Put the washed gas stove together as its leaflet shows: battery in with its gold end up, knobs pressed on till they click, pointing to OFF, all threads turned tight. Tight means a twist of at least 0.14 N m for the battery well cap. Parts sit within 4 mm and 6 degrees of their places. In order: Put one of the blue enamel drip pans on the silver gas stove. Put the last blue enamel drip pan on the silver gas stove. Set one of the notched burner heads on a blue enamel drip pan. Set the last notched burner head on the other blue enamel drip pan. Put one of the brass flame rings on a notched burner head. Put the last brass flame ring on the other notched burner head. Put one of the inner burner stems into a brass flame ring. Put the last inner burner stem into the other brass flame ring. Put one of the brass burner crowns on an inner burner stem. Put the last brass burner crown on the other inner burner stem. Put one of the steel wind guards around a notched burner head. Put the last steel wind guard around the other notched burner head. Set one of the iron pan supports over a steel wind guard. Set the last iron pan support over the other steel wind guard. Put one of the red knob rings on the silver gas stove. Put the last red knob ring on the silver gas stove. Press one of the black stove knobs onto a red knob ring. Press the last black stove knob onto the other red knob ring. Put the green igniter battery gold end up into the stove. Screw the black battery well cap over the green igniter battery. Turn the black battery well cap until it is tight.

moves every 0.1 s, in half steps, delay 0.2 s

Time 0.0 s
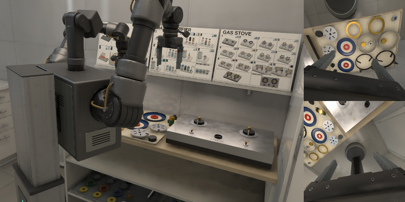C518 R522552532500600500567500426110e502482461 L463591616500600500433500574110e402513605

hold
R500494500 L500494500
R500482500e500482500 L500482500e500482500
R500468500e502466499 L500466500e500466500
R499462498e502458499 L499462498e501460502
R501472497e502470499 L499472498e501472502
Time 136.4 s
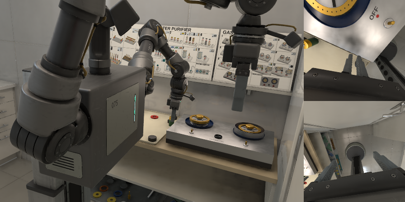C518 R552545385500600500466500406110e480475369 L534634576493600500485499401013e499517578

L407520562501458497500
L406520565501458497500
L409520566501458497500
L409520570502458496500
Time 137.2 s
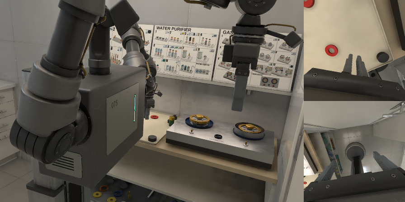C518 R552545385500600500466500406110e480475369 L498642601498600499540499408013e474519578

L433518568502466499500
L449512551502474499500e471532506
L471508529502486499500
hold
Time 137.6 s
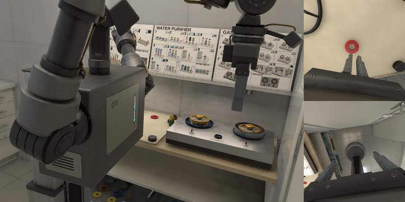C518 R552545385500600500466500406110e480475369 L482646615500600499562499421013e465526579

hold
L500498500501500502500
hold
B499500500
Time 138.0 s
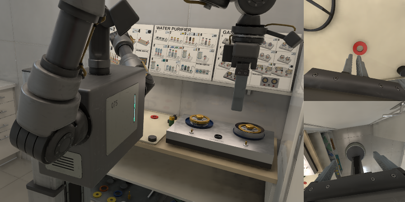C518 R552545385500600500466500406110e480475369 L478647618501600500567499425013e463528580

B493500500
B482500500
B468500499
B456500499
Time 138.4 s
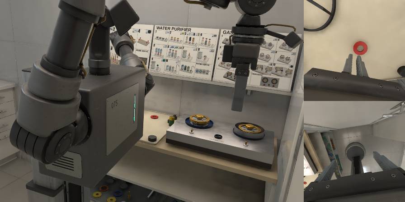C518 R551545386500600500466500406110e477475371 L477647619500600500567500426013e460528581

B446500499
B440500499
B437500499
B436500500
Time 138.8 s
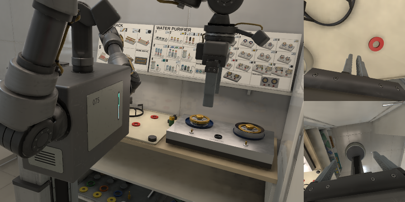C518 R535545392500600500466500406110e462475376 L461647625500600500567500426013e446528586

B440500500
B445500500
B454500500
B465500500
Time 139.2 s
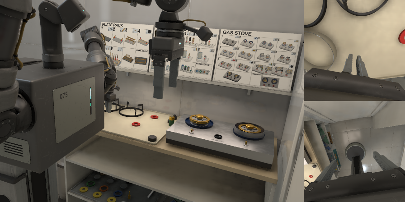C518 R509545401500600500466500406110e437475385 L435647634500600500567500426013e421528595

B479500500
hold
hold
hold
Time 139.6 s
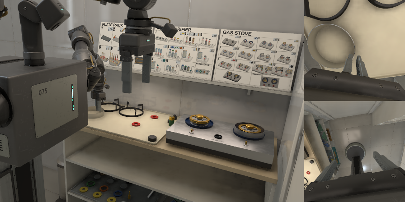C518 R494544406500600500466500406110e422475390 L420647639500600500567500426013e406528600

hold
hold
hold
hold
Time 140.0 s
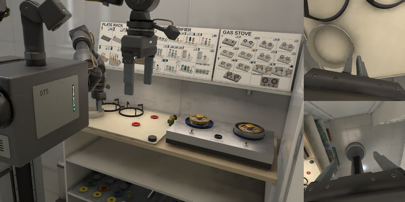C518 R496545405500600500466500406110e422475390 L422647639500600500567500425013e406528600

hold
hold
hold
hold
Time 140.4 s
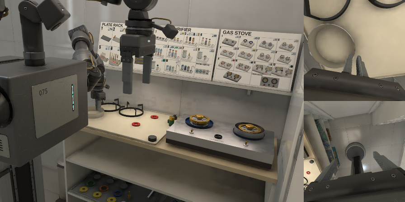C518 R495545406500600500466500406110e422475390 L421647639500600500567500426013e406528600

L498508501
L498518501
L500532500
L500540500
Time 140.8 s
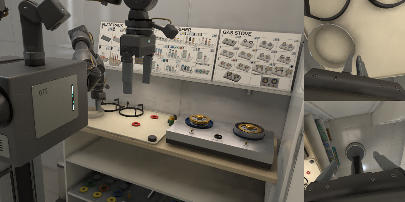C518 R495545406500600500466500406110e422475390 L421648639500600500567500426013e406529601

L500538500
L498526501
L498514501
hold
